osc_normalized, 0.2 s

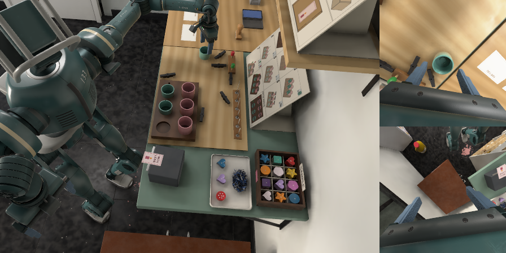R 356 -322 317, 0 0 -100, 0 100 0, 110. L 310 627 75, 0 0 -100, -76 65 0, 73. Base. Camera 719 -362 1031, -23 49 -84, 88 48 4

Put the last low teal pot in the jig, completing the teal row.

[0.000, 0.000, 0.000, 0.000, 0.000, 0.000, -1.00, -0.004, -0.003, -0.082, 0.000, 0.000, 0.000, -0.32, 0.000, 0.000, 0.000]
